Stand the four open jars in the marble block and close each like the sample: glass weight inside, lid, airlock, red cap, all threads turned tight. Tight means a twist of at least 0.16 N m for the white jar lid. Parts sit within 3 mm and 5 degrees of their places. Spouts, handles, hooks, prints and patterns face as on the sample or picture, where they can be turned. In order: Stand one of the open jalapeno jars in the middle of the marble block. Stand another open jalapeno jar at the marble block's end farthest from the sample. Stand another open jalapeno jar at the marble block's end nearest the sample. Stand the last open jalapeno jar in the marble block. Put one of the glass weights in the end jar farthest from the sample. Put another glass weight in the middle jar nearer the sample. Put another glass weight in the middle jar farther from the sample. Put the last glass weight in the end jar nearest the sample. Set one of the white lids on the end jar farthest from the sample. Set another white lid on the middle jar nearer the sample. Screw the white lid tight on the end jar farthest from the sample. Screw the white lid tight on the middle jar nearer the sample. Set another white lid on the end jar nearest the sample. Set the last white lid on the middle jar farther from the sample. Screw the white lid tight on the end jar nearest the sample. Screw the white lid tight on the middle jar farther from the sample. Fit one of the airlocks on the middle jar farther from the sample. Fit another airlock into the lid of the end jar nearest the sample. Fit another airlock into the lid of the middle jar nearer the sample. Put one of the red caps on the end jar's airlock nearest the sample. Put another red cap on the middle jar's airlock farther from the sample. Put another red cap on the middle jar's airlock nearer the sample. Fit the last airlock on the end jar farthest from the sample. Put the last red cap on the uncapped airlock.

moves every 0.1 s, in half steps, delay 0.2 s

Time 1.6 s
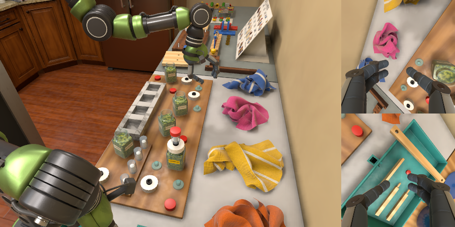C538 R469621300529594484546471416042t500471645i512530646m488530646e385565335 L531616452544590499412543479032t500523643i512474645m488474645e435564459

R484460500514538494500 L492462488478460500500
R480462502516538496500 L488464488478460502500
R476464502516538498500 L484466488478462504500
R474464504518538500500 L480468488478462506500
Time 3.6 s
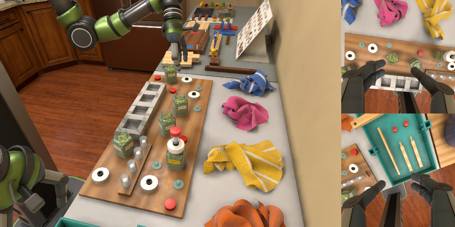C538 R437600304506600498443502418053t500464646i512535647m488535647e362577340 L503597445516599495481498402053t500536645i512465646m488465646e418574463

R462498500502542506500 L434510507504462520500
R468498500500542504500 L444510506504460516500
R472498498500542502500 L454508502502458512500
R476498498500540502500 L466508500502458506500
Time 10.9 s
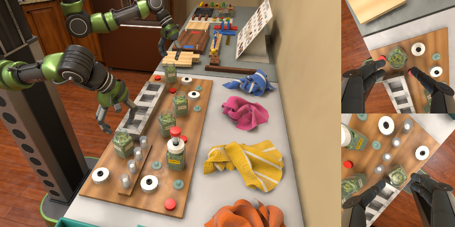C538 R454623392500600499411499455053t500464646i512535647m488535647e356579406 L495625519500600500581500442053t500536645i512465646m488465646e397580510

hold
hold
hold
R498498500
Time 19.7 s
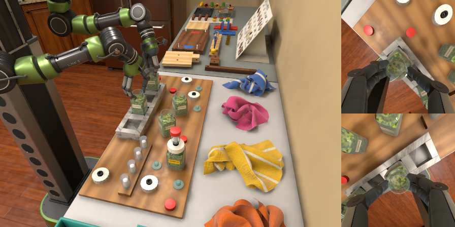C538 R462628445500600498432499427036t500473645i512527646m488526646e370580404 L474627488499600501550501414036t500526645i512473646m488472646e380578511

hold
hold
hold
hold
hold
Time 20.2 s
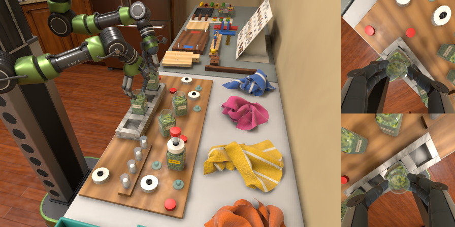C538 R462628445500600498432499427036t500473645i512527646m488526646e370580404 L474626488499600501550502414036t500526645i512473646m488472646e380578511

hold
L500496498
Lt500486496m500513497
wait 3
R498500498
R498506498
R498510498
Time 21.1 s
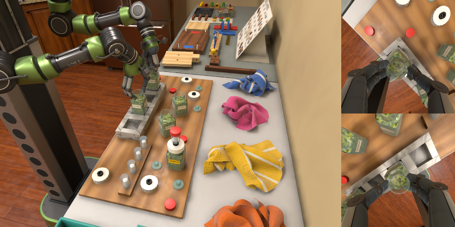C538 R462628445500600498432499427036t500473645i512527646m488526646e370580404 L474625488499600501550502414036t500526645i512473646m488472646e380578511

R498512500 L496498499
R498512500
R498512500
R498512500502502498500
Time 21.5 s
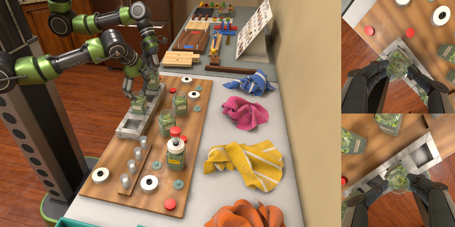C538 R462630445500600498432498427036t500473645i512527646m488526646e369580404 L474625488499600501550502414036t500526645i512473646m488472646e380578511

R496512499
R496508499 L496502499
R496502499500500500500 L496506499
L496512499
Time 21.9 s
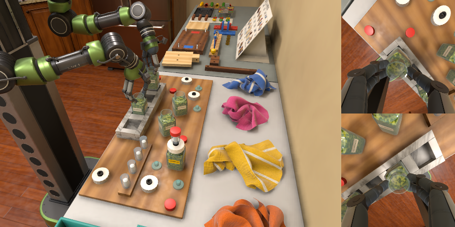C538 R462632445500600499431499427036t500473645i512527646m488526646e369580404 L474626488499600501550502414036t500526645i512473646m488472646e380578511

L498512500
L498512500
L498514500
L498496500
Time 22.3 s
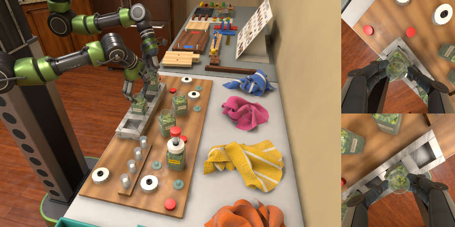C538 R462633445500600499431499427036t500473645i512527646m488526646e369580403 L474627488499600501550501413036t500526645i512473646m488472646e380578512

hold
hold
hold
hold
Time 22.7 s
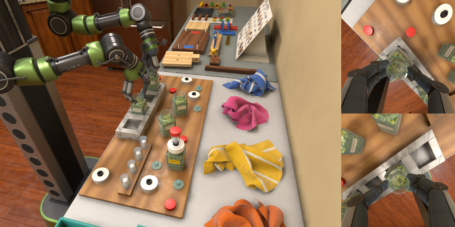C538 R462633445500600499431499427036t500473645i512527646m488526646e369580404 L474627488499600501550502413036t500526645i512473646m488472646e380578511

L496498499
hold
L498492498
L498486498
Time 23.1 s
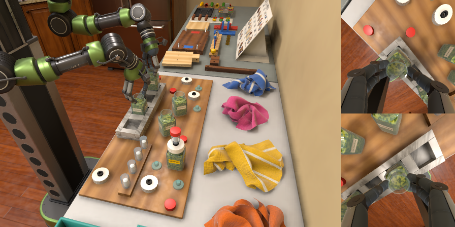C538 R462633445500600499431499427036t500473645i512527646m488526646e369580403 L474627488499600501550502413036t500526645i512473646m488472646e380578511

L498484500
hold
L498492500
hold
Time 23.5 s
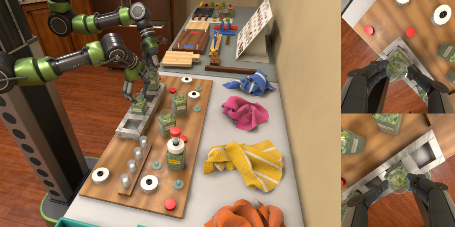C538 R462633445500600499431499427036t500473645i512527646m488526646e369580403 L474626488498600501550502414036t500526645i512473646m488472646e380578511

Rt500514497i500487497
hold
hold
L498498500498502500500
